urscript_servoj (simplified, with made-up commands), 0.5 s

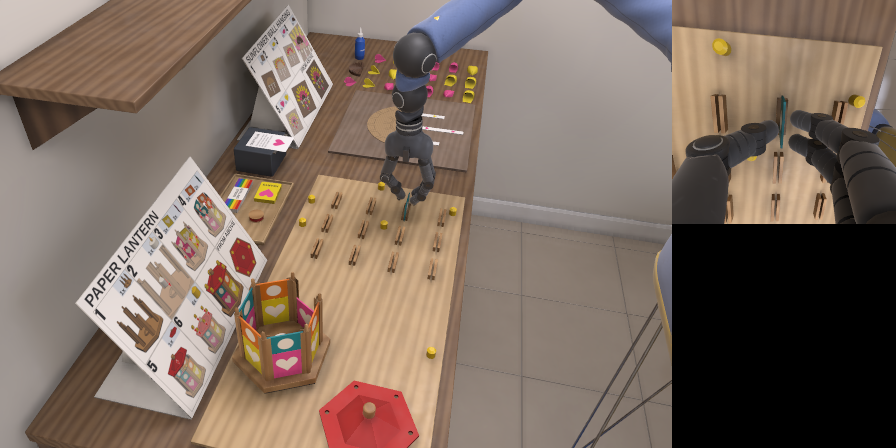R joints 114 54 -131 112 -68 8 -37, 657 -407 875, -8 0 -100, -100 -1 8, 12, tips 0 -18 177, 15 16 178, -15 17 179. Torso joints 685. Base. Camera 550 764 1742, 18 -75 -64, -97 -25 1
servoj([1.9842, 0.9501, -2.2822, 1.9598, -1.1939, 0.1380, -0.6449])
rq_move(235)
set_thumb([0.000, -0.018, 0.177])
set_index([0.015, 0.016, 0.178])
set_middle([-0.015, 0.017, 0.179])
set_torso([0.685])
set_base([0.000, 0.000, 0.0000])

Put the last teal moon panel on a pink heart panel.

servoj([1.9117, 0.9652, -2.2204, 1.9465, -1.2125, 0.1013, -0.6574])
set_thumb([0.000, -0.017, 0.177])
set_middle([-0.015, 0.016, 0.178])
set_base([0.000, 0.000, -0.0003])
